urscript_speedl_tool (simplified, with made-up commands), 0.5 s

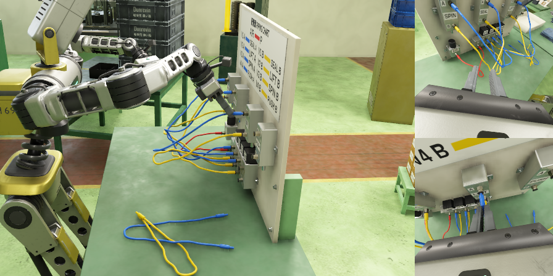R 79 441 1248, 60 79 7, 12 0 -99, 5. L -163 476 1663, 66 52 -54, -64 1 -77, 25. Base. Camera 758, 1 39 92, 100 -3 0

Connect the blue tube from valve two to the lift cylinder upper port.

right: speedl(in_tool([0.032, 0.006, 0.023, -0.01, 0.06, 0.01]), a=5)
right: rq_move(255)
left: speedl(in_tool([0.000, 0.000, 0.000, 0.00, 0.00, 0.00]), a=5)
left: rq_move(196)
set_base([-0.001, 0.000, 0.000])
